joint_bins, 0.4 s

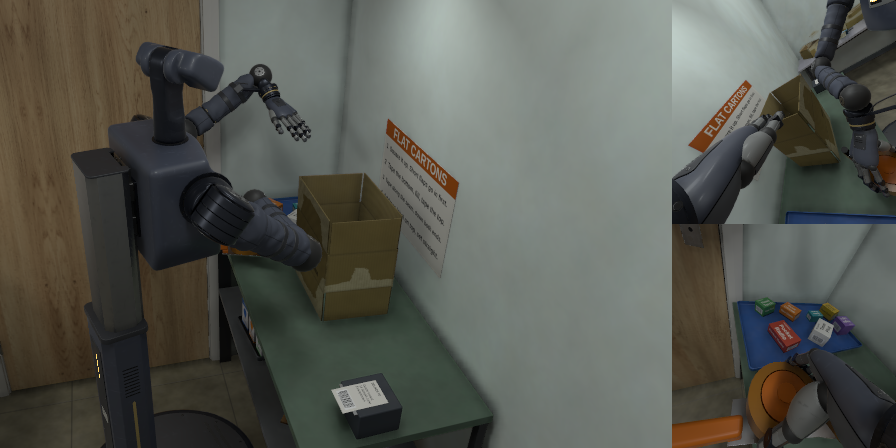R joints 51 -7 -88 82 31 -59 65, 383 261 88, -23 22 -95, 82 57 -7, 96, tips 15 -14 122, 21 107 124, 4 104 125, -13 100 122, -28 96 106. L joints 57 49 -22 79 104 -102 -57, 536 312 369, 2 -21 -98, -11 97 -21, 29, tips 55 -104 74, 27 -143 97, 5 -153 103, -17 -145 97, -39 -121 88. Torso joints 769. Base. Camera -437 -1278 1153, 53 69 -50, 82 -57 8

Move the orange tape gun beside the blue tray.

121 122 123 95 133 160 101 236 128 128 128 128 128 128 128 128 128 128 128 128 128 128 128 128 128 128 128 128 128 128 79 128 128 128 128 128 128 128 128 128 128 128 128 128 128 128 128 128 128 128
